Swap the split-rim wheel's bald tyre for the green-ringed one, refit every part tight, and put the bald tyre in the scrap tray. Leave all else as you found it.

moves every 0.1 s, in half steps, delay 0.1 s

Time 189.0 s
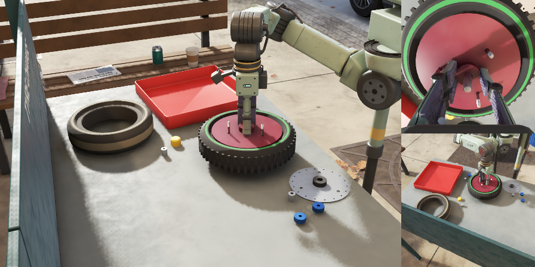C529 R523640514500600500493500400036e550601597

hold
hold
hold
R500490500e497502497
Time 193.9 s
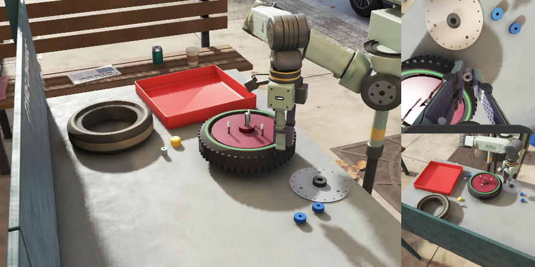C529 R539632484500600499462499408013e539593570

R467486605502516499500
R474500582502512499500
R481502555502510500500
R489502528
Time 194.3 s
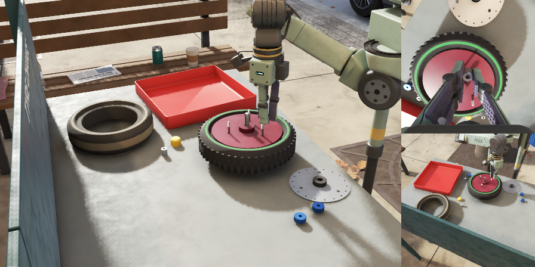C529 R533628504500600499452500412013e546595588

R495502511
hold
R500500500
hold
R500502500
R500506500
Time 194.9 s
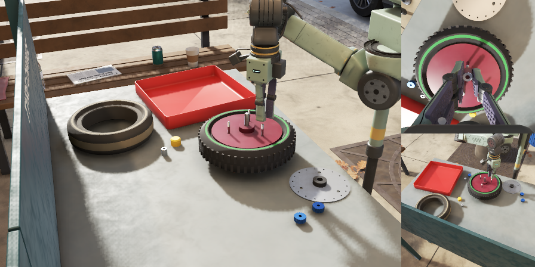C529 R532629506500600500451500413013e548595591

R500514500
R500524500
R500534500
R500540500
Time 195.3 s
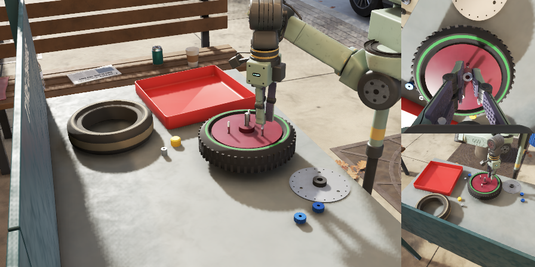C529 R532631506500600500451500413013e548596591

R500534500
R500524500
R500514500
R500506500
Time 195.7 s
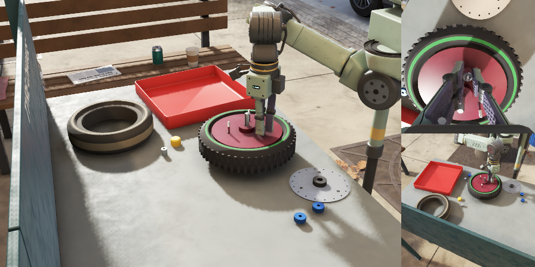C529 R532638506500600500451500413013e547599592

R500502500
hold
hold
R500500500500500500515
Re496508499
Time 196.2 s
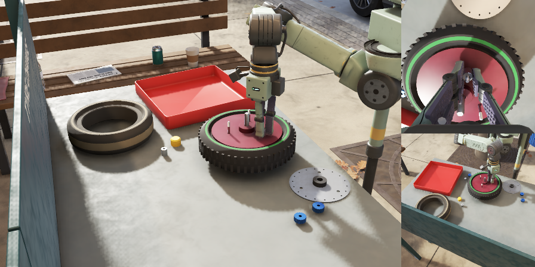C529 R532639506500600500451500413013e547600593

hold
hold
hold
hold
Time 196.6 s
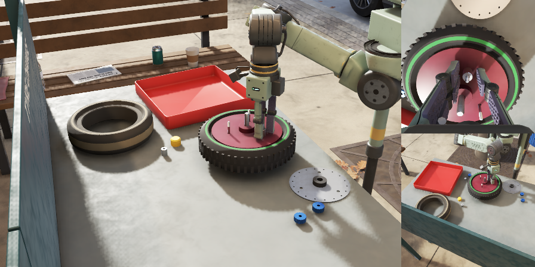C529 R532639506500600500451500413028e546601592

R500492500
R500478500
R496456501
R489428502
R472428506500496500500
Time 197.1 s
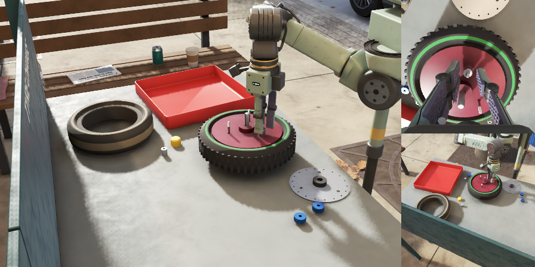C529 R532636506500600500451500413028e547598592

R444446511500492500500
R416474517500488500500
R395492520500484500500e492494482
R382508521500482500500e490496481
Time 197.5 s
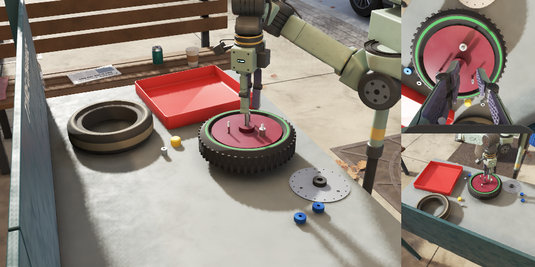C529 R520623508500600500455500411028e546595588

R377522524500482502500
R377548524500482502500
R378576522501482502500
R386594520501484502500e474536478
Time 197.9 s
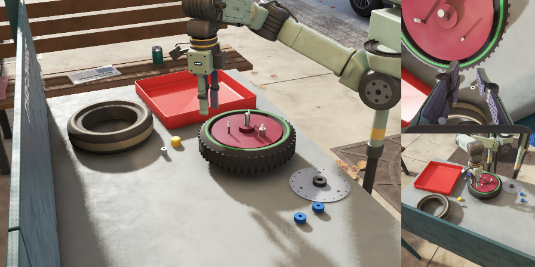C529 R495627513501600499467500405028e542597584

R396596521500486502500e480528479
R416582517499488504500
R442560511501492504500
R470534505501496502500
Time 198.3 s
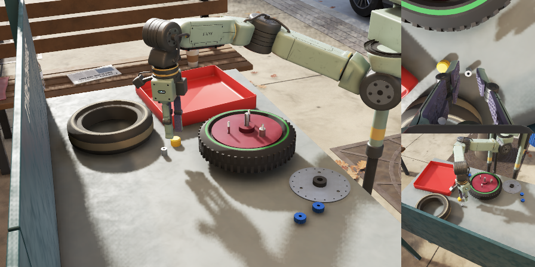C529 R474646517502600499478500403028e537605578

R487512503
R498504501500498502500
R500502500
hold
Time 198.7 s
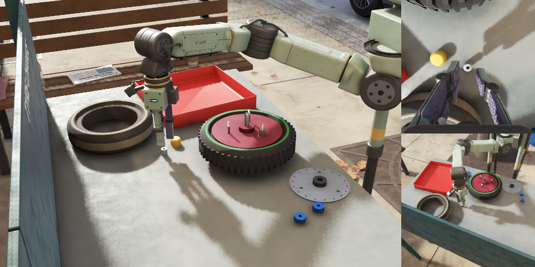C529 R470650518501600500480500402028e536607577

R500506500
R500518500
R498530500
R498538500
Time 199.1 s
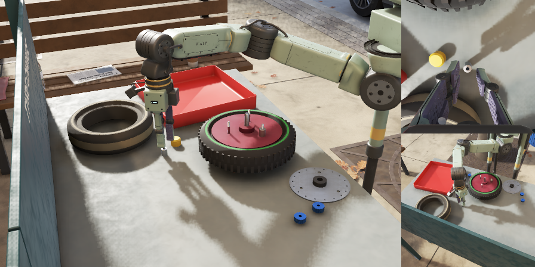C529 R470652518500600500480500402028e536608577

R500534500
R502524500
R500514500
hold
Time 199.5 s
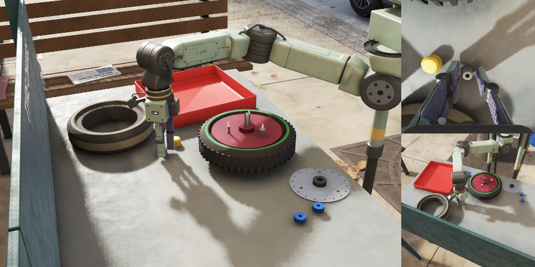C529 R470658518500600500480500402028e535611578

hold
hold
R500500500500500500472
R500500500
hold
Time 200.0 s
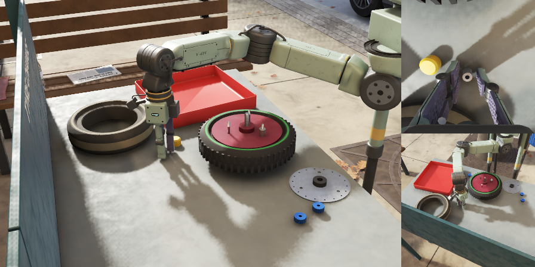C529 R469659518500600500480500402028e535611578

hold
hold
hold
hold
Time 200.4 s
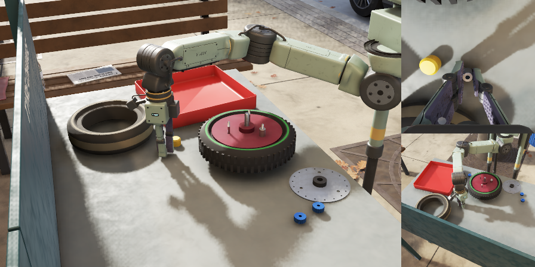C529 R469659518500600500480500402014e535611578

hold
hold
hold
R500492500
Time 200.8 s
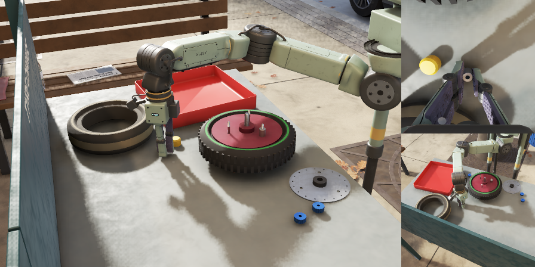C529 R469659518500600500480500402013e535611578

R500478500
R511454498500498500500
R530428495500494500500
R558408489500488500500
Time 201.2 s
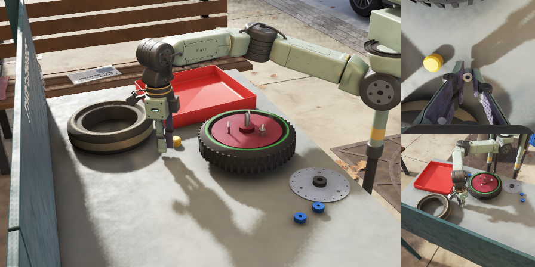C529 R470654518500600500481500402013e536609578

R586400483500482500500
R605408482500478500500
R614428480500476498500
R610456479501476496500e523482526
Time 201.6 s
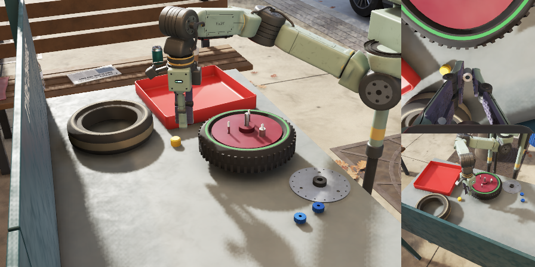C529 R487634515499600500493500400013e542598583

R601482481501478496500e517496525
R582496484499484498500
R554502490499488498500
R530502495
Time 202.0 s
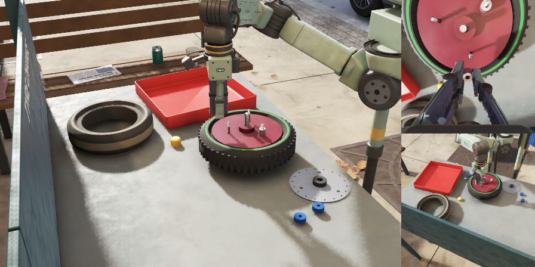C529 R508629511499600500508500400013e546595588

hold
hold
R500500500
hold
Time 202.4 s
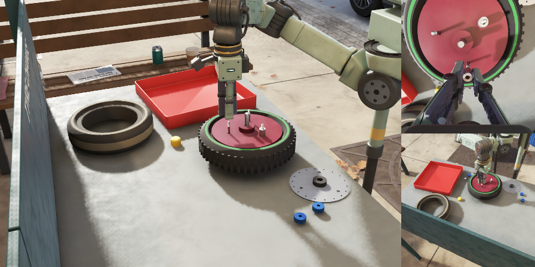C529 R512629510500600500511500401013e547596589

R500502500
R500506498
R500514498
R500524500
R500532500
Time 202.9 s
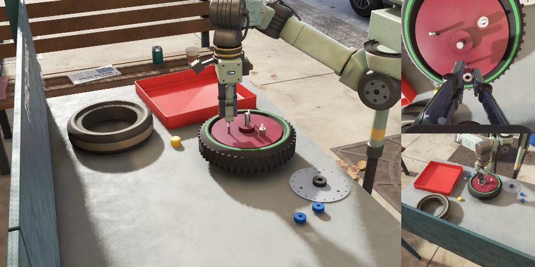C529 R512631510500600500511500401013e546596589

R500538500
R500536500
R500526500
R500516500
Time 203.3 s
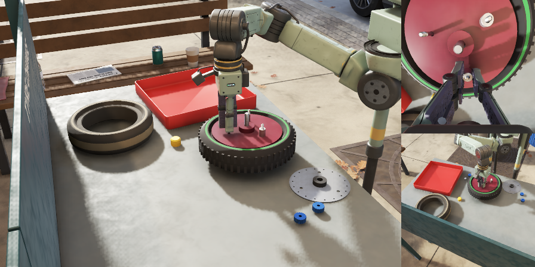C529 R512638510500600500510500401013e546599591

hold
hold
R500502500502498500515
hold
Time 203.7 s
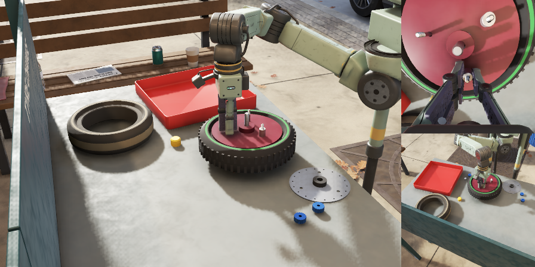C529 R512639510500600500511500401013e546600591

R500500500500500500500
hold
hold
hold
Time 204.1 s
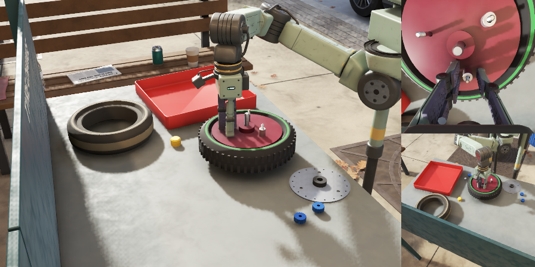C529 R512640510500600500511500401028e546600591

R500498500
R500486500
R500470500
R501450506500498500500
R502440517500494500500
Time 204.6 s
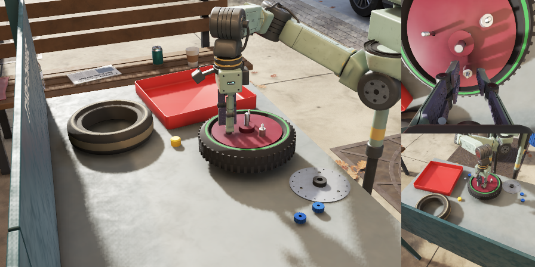C529 R512635510500600500511500401028e546599591

R506458543500486500500
R512484571500478500500
R514498598500472500500e555506571
R516500615500466500500e580492580
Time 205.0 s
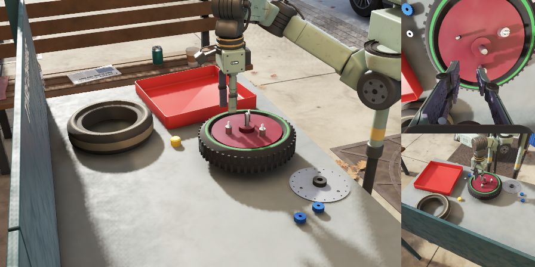C529 R513628521500600500523500403028e551597596

R519502622500462498500e586498580
R520512616500464498500e582508569
R516538607502468500500e579518564
R515562592502472500500e580512554
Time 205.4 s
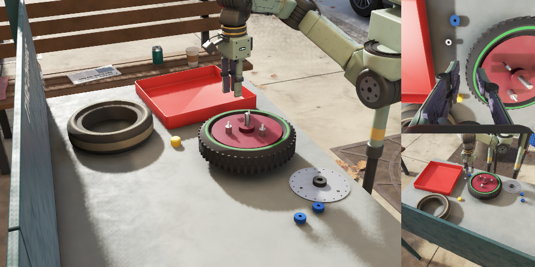C529 R517630547500600499548499412028e568597612

R511580564500478498500e558520540
R505584538500488498500
R500566516
R501542506502498500500
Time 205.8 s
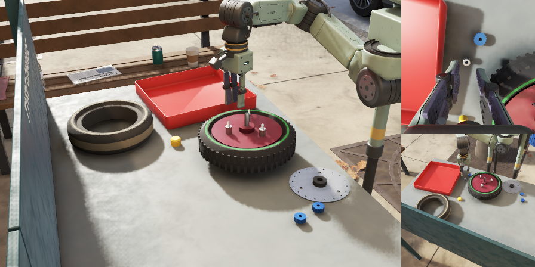C529 R519646559500600499559499419028e580603622

R502518500
hold
hold
R498510500
R498524500
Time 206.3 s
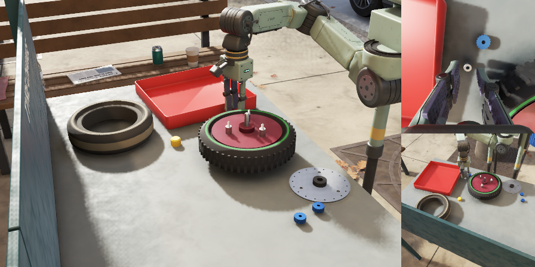C529 R519650559500600500559500420028e581606623

R500536500
R500538500
R500530500
R500518500
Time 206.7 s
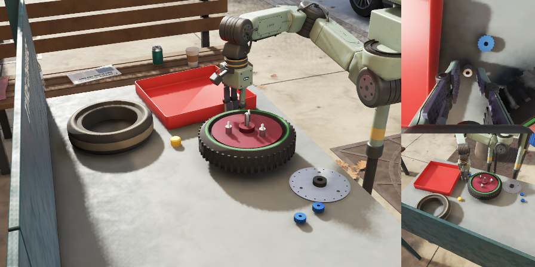C529 R519656559500600500559500420028e581609624

R500508500
hold
hold
R500500500500500500472
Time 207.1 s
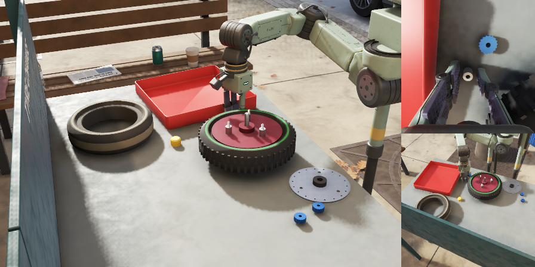C529 R519659559500600500559500419028e581610624

hold
hold
hold
hold
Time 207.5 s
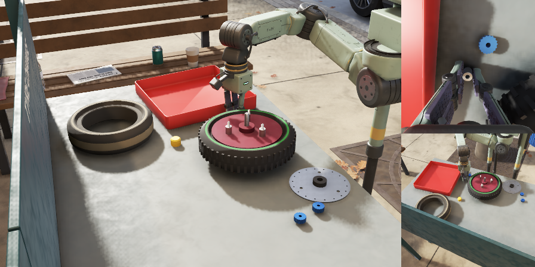C529 R519659559500600500559500419014e581610624

hold
hold
hold
R500498500
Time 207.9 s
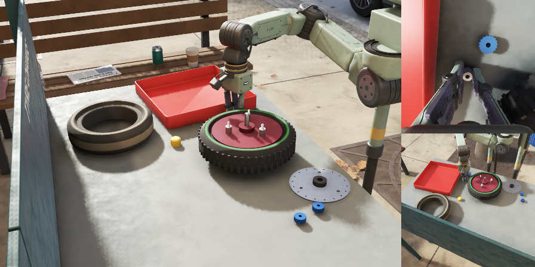C529 R519659559500600500559500419013e581610624

R500486500
R500466498
R501438496
R502414492500496500500
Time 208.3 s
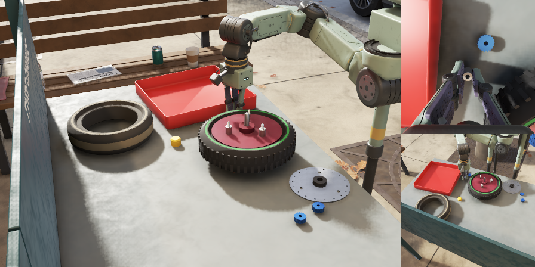C529 R519654559500600500559500420013e581608624

R504400472500486500500
R510402447500476500500
R516422415500464500500
R521444394500452500500
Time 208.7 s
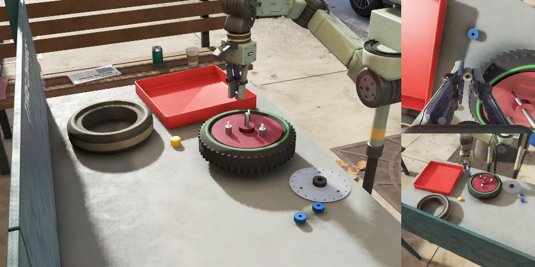C529 R521634551499600500569500428013e578599619

R521472394500452498500
R518492406499458498500
R512500431498468500500
R509502455498480500500
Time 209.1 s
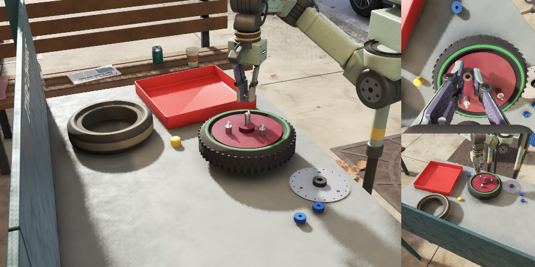C529 R525628530500600500589500454013e565593608

R505500481498492500500
hold
hold
R500500500500500500500
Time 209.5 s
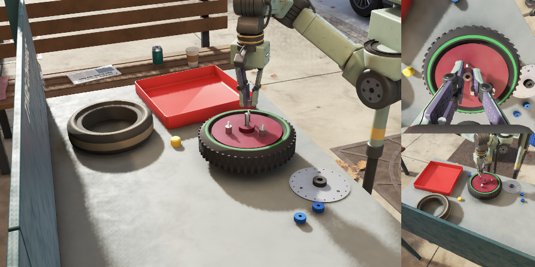C529 R526628526500600500591500459013e561593605

R500502500
R500506500
R500512500
R500520500
R500530500
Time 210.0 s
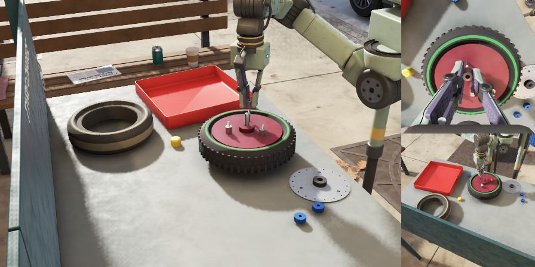C529 R526630526500600500591500459013e561594605

R500536500
R500538500
R500530500
R500520500
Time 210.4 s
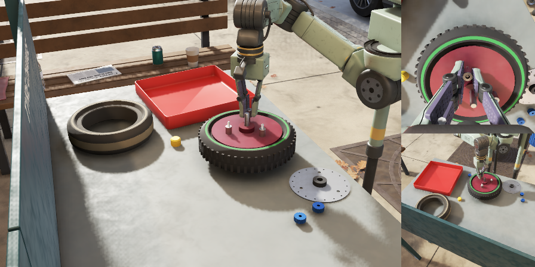C529 R526637526500600500591500459013e560597606

hold
R500502500
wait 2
R500502500500498500515
hold
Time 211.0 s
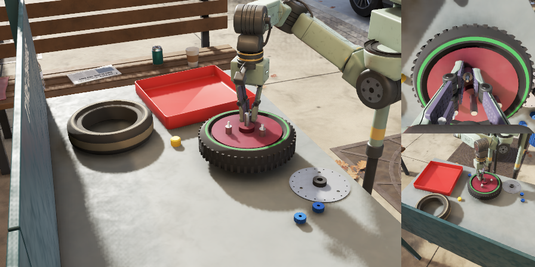C529 R526639526500600500591500459013e560598607

R500502500500500500500
hold
hold
hold
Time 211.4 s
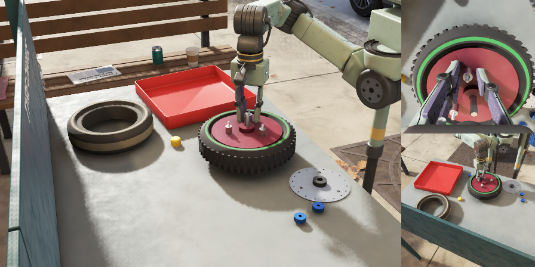C529 R526640526500600500592500460028e560598607

R500492500
R500476500
R503452497
R506428491500498500500
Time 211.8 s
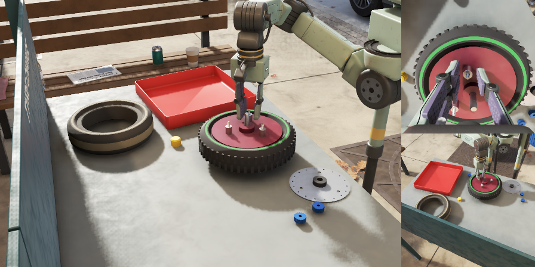C529 R526636526500600500592500460028e560597607

R520430476500494500500
R540454452500490500500
R558478429500486500514
R572492414500482500500
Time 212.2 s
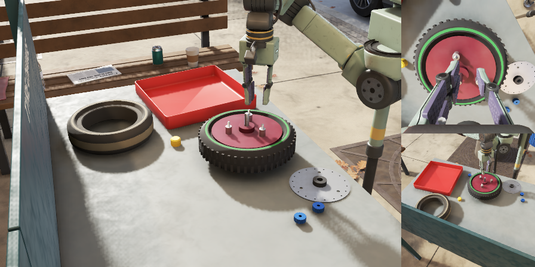C529 R532624518500600500594500465028e560590602

R579506408500480500500e463480438
R582520404500478500500e443502427
R580544404500478498500e429524417
R578574405499480498500e425538408
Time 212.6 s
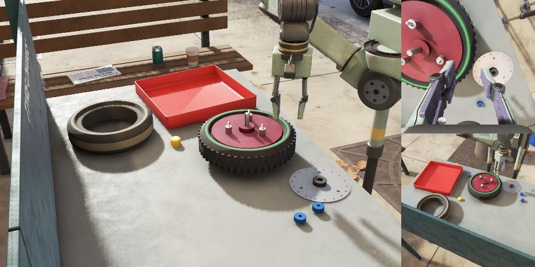C529 R549626498499600500598501479042e552586589

R568592420498484500500e441536418
R554596435498486500500e457530430
R537582455498490500500e460546445
R520560476e467552465
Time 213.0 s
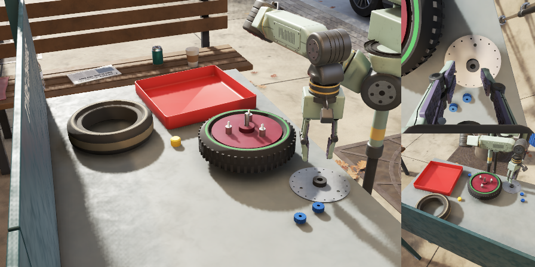C529 R562645483499600501600501491042e539592570

R508536492
R500512498
hold
hold
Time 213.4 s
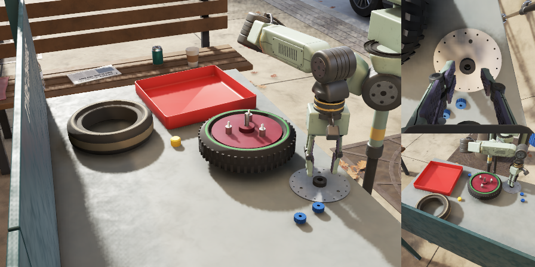C529 R564651481499600500600501492042e535599566

hold
R500510500500498498500
R500520500500496498500
R500530500
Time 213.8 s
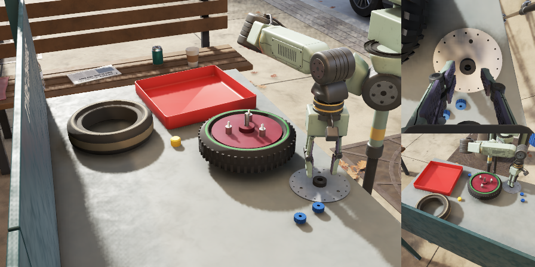C529 R564652481500600500600500492042e534600566

R500534500
R500528500
R500516500
R498506500
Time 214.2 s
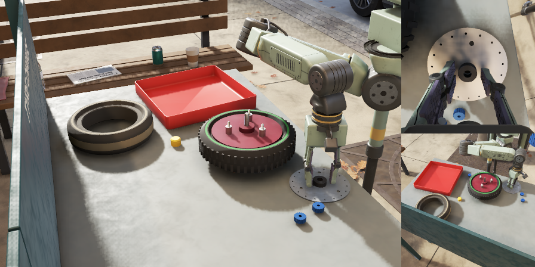C529 R563658481500600500600500494042e533603566

R500502500
hold
hold
R500500500500500500460
R500500500500500500460
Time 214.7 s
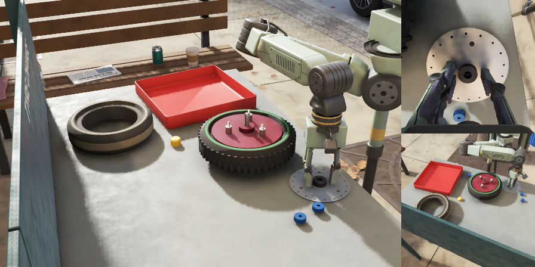C529 R563659481500600500600500494042e533603566

R500500500500500500460
R500500500500500500463
hold
hold
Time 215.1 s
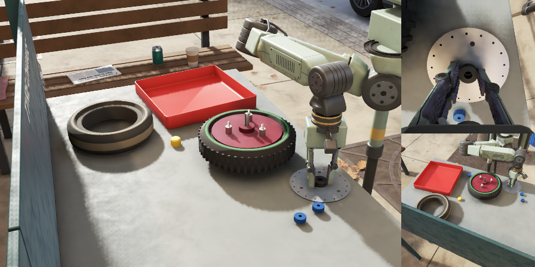C529 R563659481500600500600500494029e533603566

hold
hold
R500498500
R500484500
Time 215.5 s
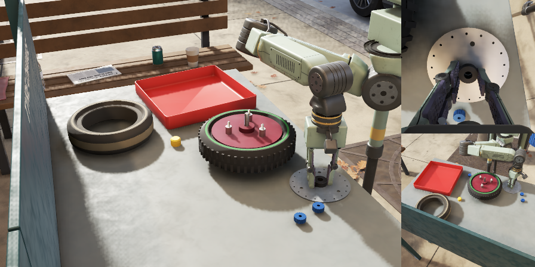C529 R563659481500600500600500494029e533603566

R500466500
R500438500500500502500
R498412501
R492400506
